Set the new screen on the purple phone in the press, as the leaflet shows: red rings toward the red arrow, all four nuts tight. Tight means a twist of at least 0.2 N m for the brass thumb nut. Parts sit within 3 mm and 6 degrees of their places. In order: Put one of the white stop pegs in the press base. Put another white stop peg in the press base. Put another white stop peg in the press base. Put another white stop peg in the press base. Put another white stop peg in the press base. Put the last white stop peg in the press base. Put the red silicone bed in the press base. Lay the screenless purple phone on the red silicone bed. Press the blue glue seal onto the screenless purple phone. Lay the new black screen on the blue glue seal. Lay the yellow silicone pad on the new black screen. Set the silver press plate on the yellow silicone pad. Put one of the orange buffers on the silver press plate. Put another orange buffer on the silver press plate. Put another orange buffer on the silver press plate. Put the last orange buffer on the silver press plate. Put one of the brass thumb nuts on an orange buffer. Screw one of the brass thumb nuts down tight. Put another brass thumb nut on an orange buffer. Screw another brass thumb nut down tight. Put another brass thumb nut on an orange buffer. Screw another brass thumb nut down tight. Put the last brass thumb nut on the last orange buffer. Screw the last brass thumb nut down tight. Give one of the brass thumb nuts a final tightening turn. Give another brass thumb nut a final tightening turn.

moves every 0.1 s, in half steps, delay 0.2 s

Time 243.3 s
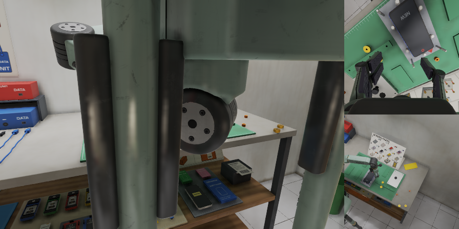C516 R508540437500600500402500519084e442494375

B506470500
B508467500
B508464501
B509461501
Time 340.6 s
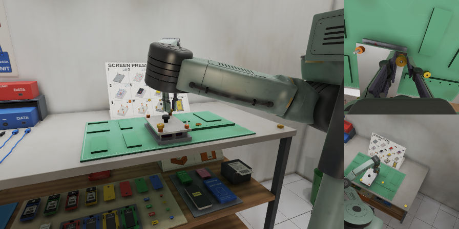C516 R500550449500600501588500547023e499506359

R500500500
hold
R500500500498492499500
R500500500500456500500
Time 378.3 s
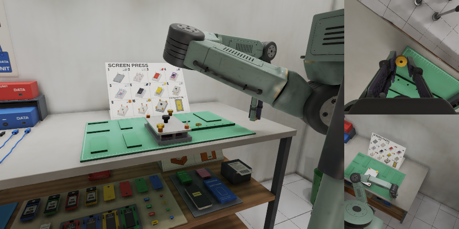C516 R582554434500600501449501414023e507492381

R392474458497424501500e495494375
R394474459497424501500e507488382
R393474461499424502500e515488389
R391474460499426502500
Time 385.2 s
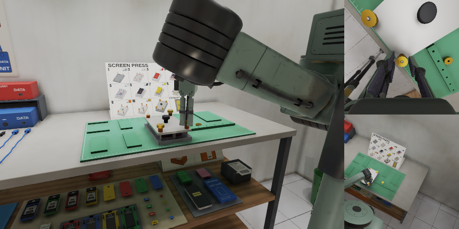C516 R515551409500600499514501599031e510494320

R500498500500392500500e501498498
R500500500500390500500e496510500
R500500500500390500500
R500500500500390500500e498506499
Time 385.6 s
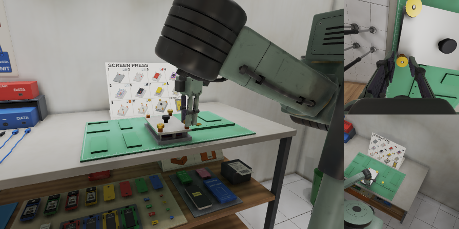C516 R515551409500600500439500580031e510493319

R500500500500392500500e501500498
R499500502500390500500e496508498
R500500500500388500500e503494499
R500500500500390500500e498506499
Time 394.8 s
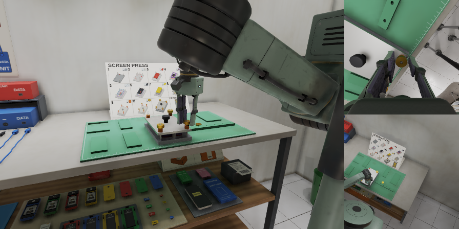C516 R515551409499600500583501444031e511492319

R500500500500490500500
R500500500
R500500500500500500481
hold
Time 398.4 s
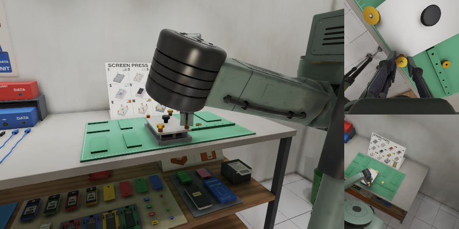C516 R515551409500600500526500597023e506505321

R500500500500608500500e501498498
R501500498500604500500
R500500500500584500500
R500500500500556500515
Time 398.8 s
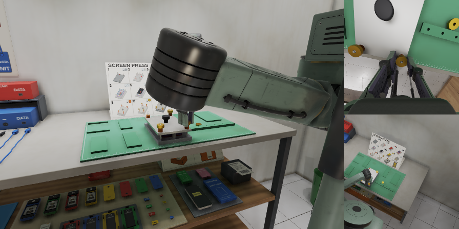C516 R515551409500600500587500550023e506505321

R500500500500528500507
hold
R500500500
R500500500500492500500
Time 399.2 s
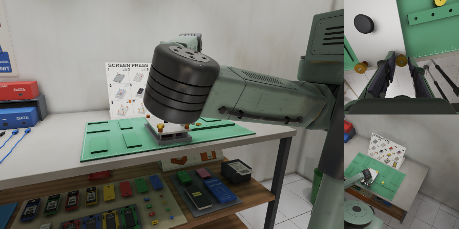C516 R515551409500600500599500516031e505509322

R500500500500456500500
R500500500500416500500e511464489
R501500498500396500500
R501500498500392500500
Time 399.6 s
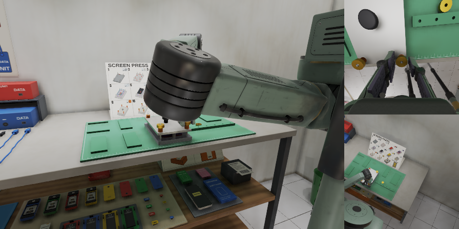C516 R515551409500600500593500536031e505508322

R500500500500390500500
R499498502502390501500e520450493
R500498500502388501500
R501500498500390500500e508482497
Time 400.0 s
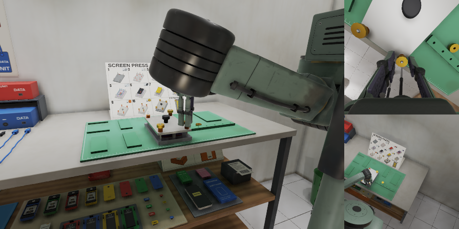C516 R515551409500600499540501592031e508499320

R500500500500390500500e503494499
R499500502500390500500e496508498
R500500500500390500500e502498496
R500500500500390500500e498506499
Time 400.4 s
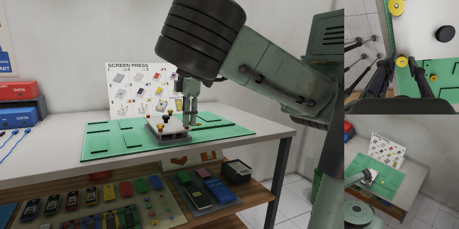C516 R515551409500600499463501593031e510493319

R500500500500388500500e503496499
R499500502500392500500e496508498
R500500500500390500500e503494499
R500500500500388500500e498504499
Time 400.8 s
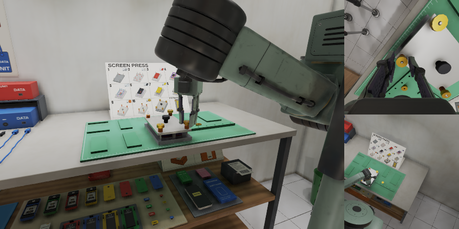C516 R515551409500600500408501539031e510494319

R500500500500390500500e503496499
R500500500500388500500e498506499
R500500500499390502500e503494499
R500500500500390500500e498506499
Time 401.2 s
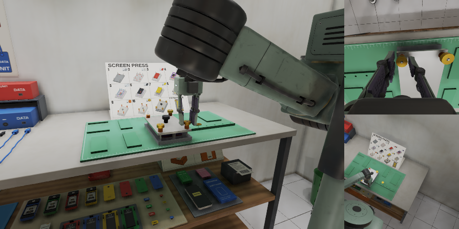C516 R515551409501600500408501461031e510494319

R500500500500390500500e503496499
R500500500500390500500e498506499
R500500500500390500500e503494499
R500500500500390500500e498504499
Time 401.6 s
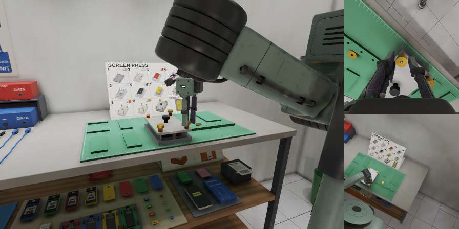C516 R515551409500600500464500407031e511494319

R500500500500390500500e502494501
R500500500500390500500e497506501
R500500500500390500500e502496501
R500500500500396500500
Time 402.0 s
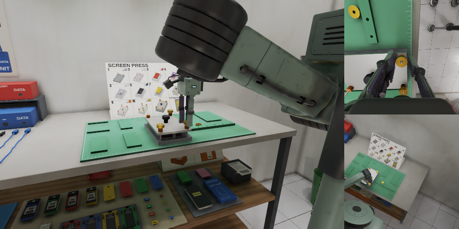C516 R515551409500600501541501409031e511494319

R500500500500414500500
R501500498500444500500e504490500
R500500500500472500500
hold
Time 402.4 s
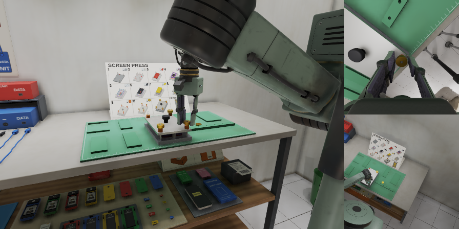C516 R515551409499600500589501454031e512489319

hold
R501500498500500500481
hold
R500500500
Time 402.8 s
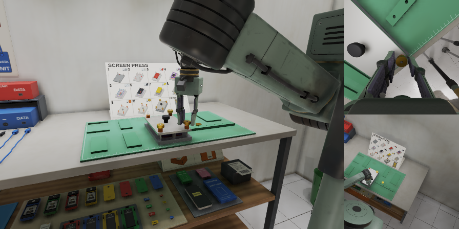C516 R515551409499600500592501461030e512490319

hold
hold
hold
hold
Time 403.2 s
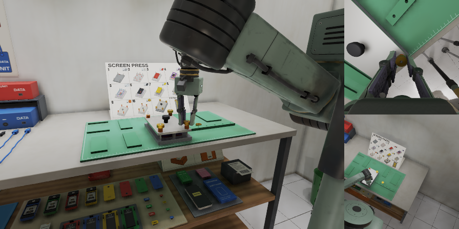C516 R515551409499600500592501461023e512490319

hold
R499500502500544500500
R499500502500588500500e480546503
R502500501500610500500
R502500501500610500500
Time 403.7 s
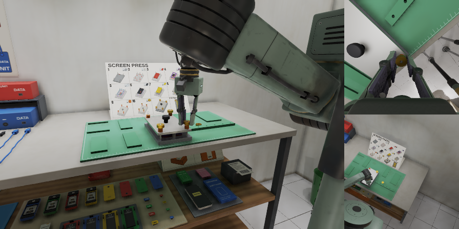C516 R515551409499600500588501452023e512491319

R502500501501612498500
R502500501501610498500
R502500501498610499500e490524509
R502500501500612500500e496512505
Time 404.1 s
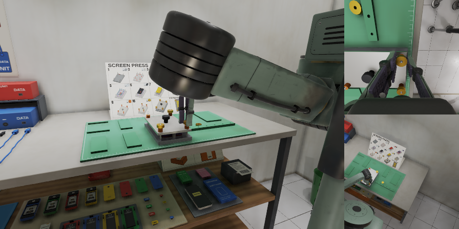C516 R515551409500600501527501404023e508501320

R502500501500614500500e500500500
R503500499500612500500e502496501
R503500499498612499500e498500504
R503500499498610499500e500498500
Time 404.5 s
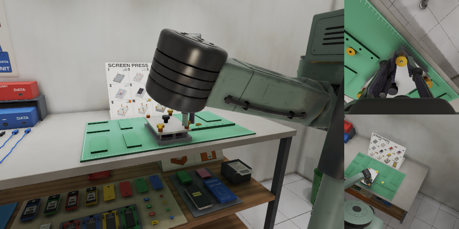C516 R515551409500600500451500413023e506505320

R503500499498610499500
R503500499500612500500e502496501
R503500499500610500500e501498498
R503500499498608499500e500494500
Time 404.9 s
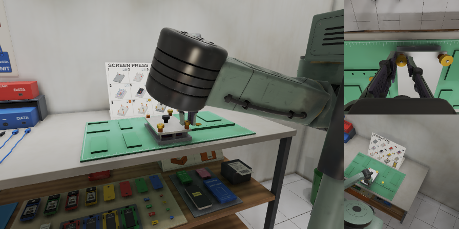C516 R515551410500600500403500475023e506505321

R501500498498612499500e499498502
R501500496498612499500e499502504
R501500498500610500500e501500498
R501500498500610500500e501500498
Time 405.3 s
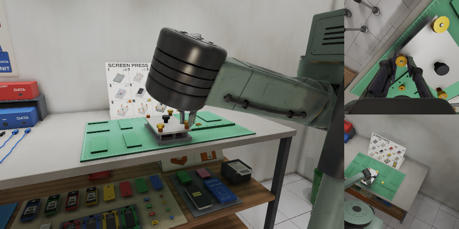C516 R515551410500600500414500551023e506504321

R501500498500608500500e503492497
R499500497500610500500
R499500497500610500500e503494499
R499500497499608502500e501496503
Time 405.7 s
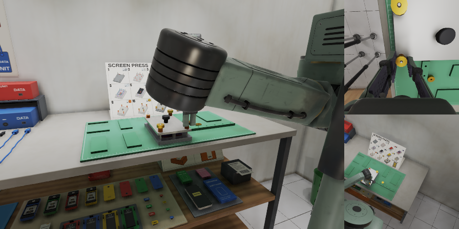C516 R515551410500600500476500597023e506504321

R499500497499610502500e502494501
R498500499500610500500e500500500
R498500499500610500500
R498500499500604500500
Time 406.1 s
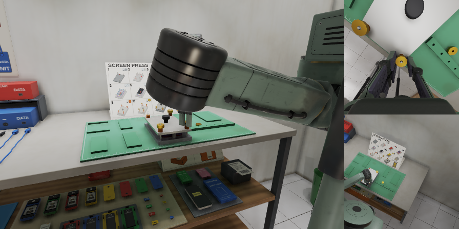C516 R515551409500600500553500585023e506505321

R500500500500584500500
R500500500500556500500
R500500500500528500500
R500500500500510500500
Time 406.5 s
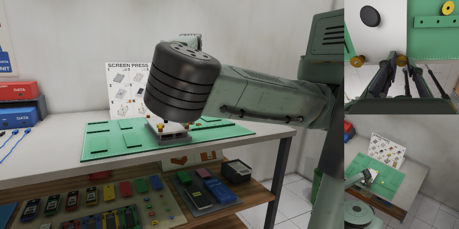C516 R515551409500600500596500529023e505509322

hold
hold
R500500500500500500514
R500500500500500500511
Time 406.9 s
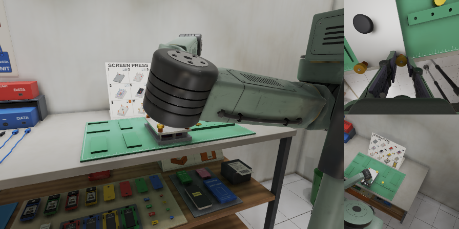C516 R515551409500600500599500516023e504511322

hold
hold
hold
hold
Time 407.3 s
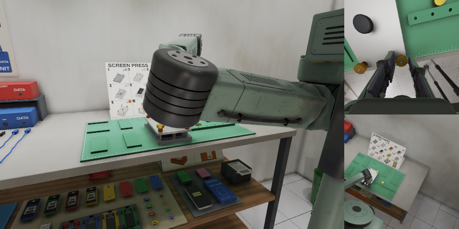C516 R515551409500600500599500516034e504511322

R499480502500498500500
R501460503500492500500
R505458515500458500500e506450513
R511470526500422500500
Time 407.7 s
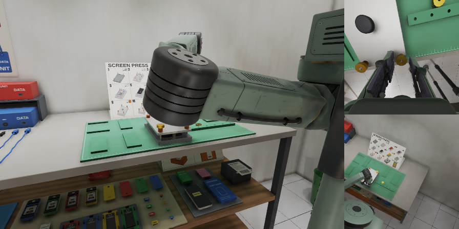C516 R515549409500600500598500517034e504510322

R514484536500400500500
R514494536500396500500
R514500536500392500500e512442529
R514504536500394500500e505462530
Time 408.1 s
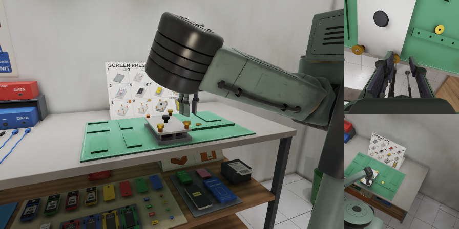C516 R517543415500600500574500567034e506499326

R514510536502394501500e497484533
R514516536502394501500e488508536
R514518536500392500500e487510538
R514518536500394500500e486514540
